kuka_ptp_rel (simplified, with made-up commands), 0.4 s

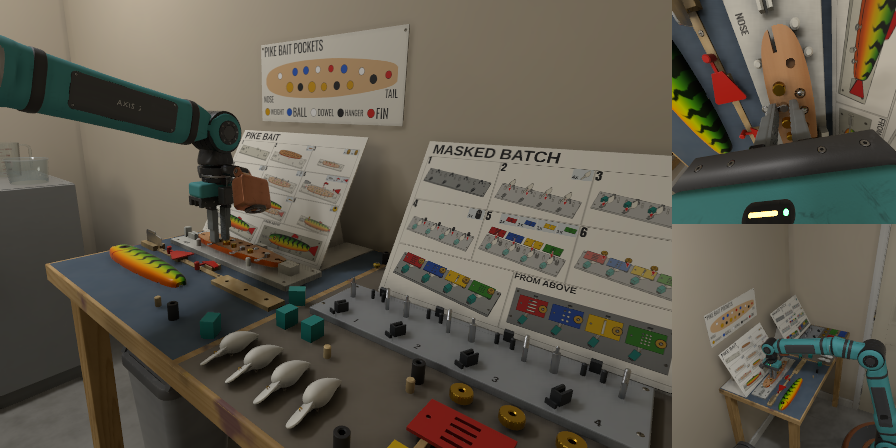R joints 42 12 91 0 77 94, 592 -481 46, 0 0 -100, 69 -72 0, 16. Base. Camera -267 -637 300, 96 -11 -26, -11 -99 3

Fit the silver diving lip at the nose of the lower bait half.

PTP_REL {A1 -4.38, A2 -2.36, A3 0.13, A4 -0.02, A5 2.22, A6 4.39}
